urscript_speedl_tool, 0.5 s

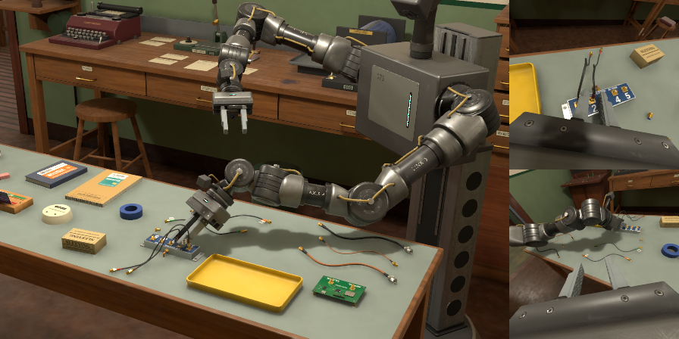R -42 656 1790, 10 47 -88, -99 0 -11, 40. L -162 811 1445, -66 61 -43, -54 0 84, 17. Camera 849, 1 40 92, 100 -2 0

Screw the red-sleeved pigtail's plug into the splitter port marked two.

speedl(in_tool([0.000, 0.000, 0.000, 0.00, 0.00, 0.00]), a=5) # right
rq_move(162) # right
speedl(in_tool([0.000, 0.000, 0.000, 0.00, 0.00, 0.00]), a=5) # left
rq_move(227) # left
